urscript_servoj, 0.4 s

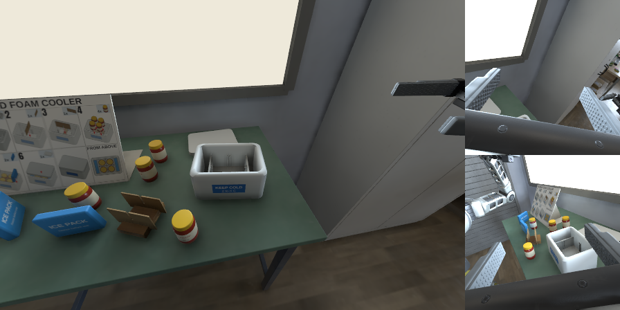R joints 26 49 21 111 -50 87 -36, 361 -250 354, 18 98 -10, 98 -17 4, 110. L joints 84 51 -24 127 -104 75 44, 410 140 498, 79 -60 -15, -58 -80 14, 110. Torso joints 376. Base. Camera 125 6 439, 77 6 -64, 8 -100 0
servoj([0.4522, 0.8471, 0.3744, 1.9368, -0.8679, 1.5120, -0.6260]) # right
rq_move(0) # right
servoj([1.4665, 0.8933, -0.4220, 2.2154, -1.8199, 1.3103, 0.7641]) # left
rq_move(0) # left
set_torso([0.376])
set_base([0.000, 0.000, 0.0000])

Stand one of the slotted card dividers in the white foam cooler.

servoj([0.4491, 0.8471, 0.3792, 1.9399, -0.8676, 1.5113, -0.6245]) # right
servoj([1.4688, 0.8929, -0.4221, 2.2167, -1.8195, 1.3118, 0.7659]) # left
set_base([0.038, 0.003, 0.1817])
